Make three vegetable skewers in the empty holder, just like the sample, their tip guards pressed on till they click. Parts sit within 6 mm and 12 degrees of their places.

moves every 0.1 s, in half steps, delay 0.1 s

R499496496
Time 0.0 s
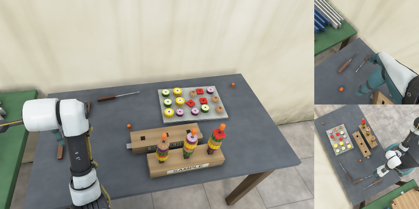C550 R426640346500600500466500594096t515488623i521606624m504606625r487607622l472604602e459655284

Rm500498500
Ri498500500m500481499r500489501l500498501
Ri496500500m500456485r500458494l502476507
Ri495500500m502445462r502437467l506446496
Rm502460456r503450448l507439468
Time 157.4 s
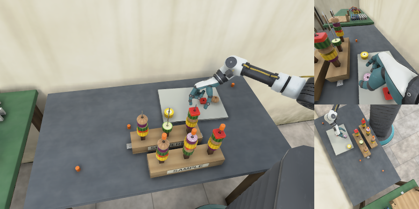C550 R555672403483582445405502532034t515513625i515580625m506543574r490540566l478539559e640613366

R583512564506524498500
R580510561508522498500
R573508559508520498500
R556508545508516498500
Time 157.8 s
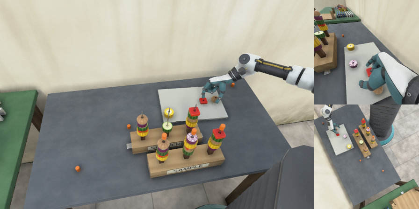C550 R574677419474584452413502549034t515513625i515580625m506543574r490540566l478539559e650605370

R536510528506510498500
R519508513504506499500
R506502505
hold
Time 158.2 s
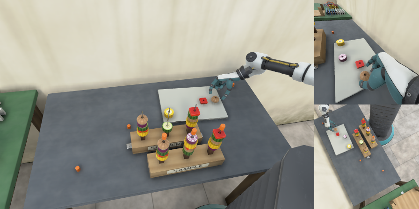C550 R583679426471586457418500557034t515513625i515580625m506543574r490540566l478539559e652603371

hold
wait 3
R497496497
hold
hold
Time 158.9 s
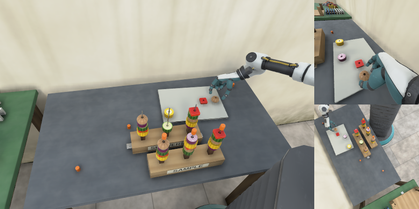C550 R583679426471586458418500557034t515513625i515580625m506543574r490540566l478539559e652603371

hold
R499508498501500502500
R499520498
R499524498
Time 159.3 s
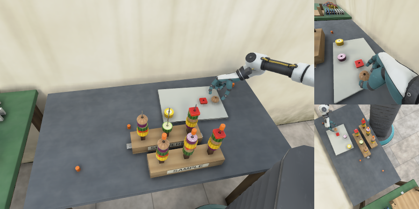C550 R583681427471586458418500557034t515513625i515580625m506543574r490540566l478539559e651603371

R497520499500500500500t500506500i500495500
R499516498
R499512496i500495500
R499506496t500504500i500495500
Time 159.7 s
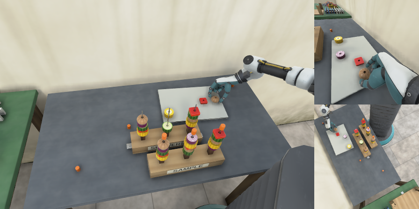C550 R583686427470585457418500557027t515518625i515576625m506543574r490540566l478539559e646606370

Rt500504500i500495500
Rt500504500i500495500
Rt500501500i500499500
Rt500505499i500495499m500500499r500500499l501500499
Rt500510498i501491498m500500497r500500497l501500497
Rt500511498i501489498
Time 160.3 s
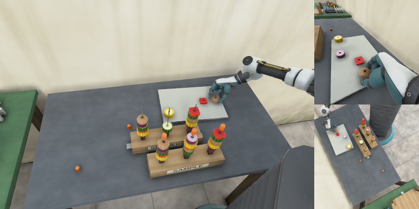C550 R583686427470586458418500557022t515521625i515572626m506543574r490540566l479539559e645607370

R501496497m500500497r500500497l501500497
Rt501512498i501488498m500500497r500500497l501500498
Rm500500497l500500498
R499496498m500500497r500500497l500500498
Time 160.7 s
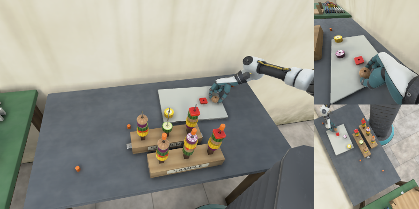C550 R583687427470586458418500557020t515522624i515570625m506544570r490540562l479539556e645607370

hold
Rm500500497r500501497l500501498
R499486496t501510498i501491498m500500497l500501498
R496470493498498501500t501509498i501492498m500500497
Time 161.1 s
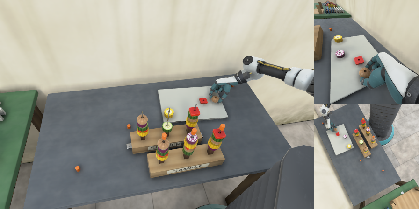C550 R583686427470586458418500557019t515523624i515570625m506544567r490540559l479540553e645607370

R484448484496494501500t501508498i501493498m500501498r499501498l500501499
R468428472493488504500i501493499
R454418460491482505500t501507499r500502499
R445414452489478505500i501493499
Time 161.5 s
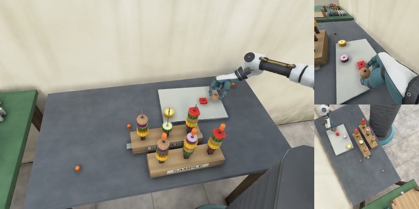C550 R580678424471584454415500553020t515522624i515570625m506544563r490541557l478541552e650603371

R439418446489476504500t501506499m500500501r500501501
R436418444490476503500i501494499
R433424441492476502500l500500501
R431426440495476504500
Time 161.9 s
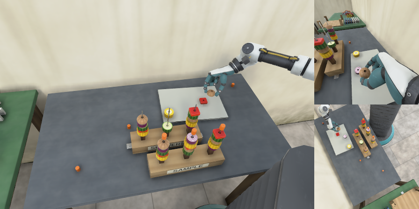C550 R568661413477580444408501539021t515522624i515570625m506544564r490543557l478541552e651600373

R428430437494476502500
R428432437498478501500
R427434435500480500500
R427438433502482499500
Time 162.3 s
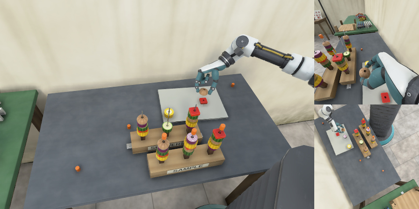C550 R556648403485578439403501525021t515522624i515570625m506544564r490543557l478541552e645603374

R423440430504484501500
R421444428506486500500
R421448428508488500500
R420454426510492499500
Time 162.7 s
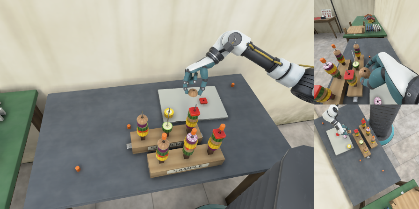C550 R541636389493579439401500513021t515522624i515570625m506545564r490543557l478541552e631611370

R423462428510496499500
R428468430511498501500
R440480441509500501500
R460494458506500500500
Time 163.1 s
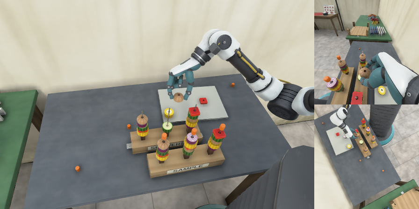C550 R523628374496584445400500507021t515522624i515570625m506545564r490543557l478541552e611619359

R478500476504500501500
R493500490
hold
hold
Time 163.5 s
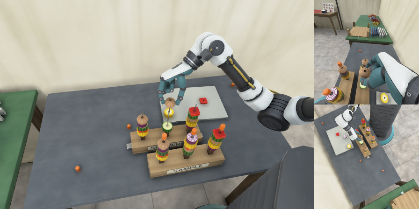C550 R517627368496585448400500508021t515522624i515570625m506545564r490543557l478541552e603622352

hold
hold
hold
R501506496502502499500
R500514494503502501500
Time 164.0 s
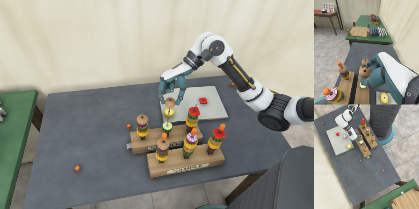C550 R517628368496585448400500508021t515522624i515570625m506545564r490543557l478541552e603622352

R500518494
R501518496
R501518497502500499500
R501522497
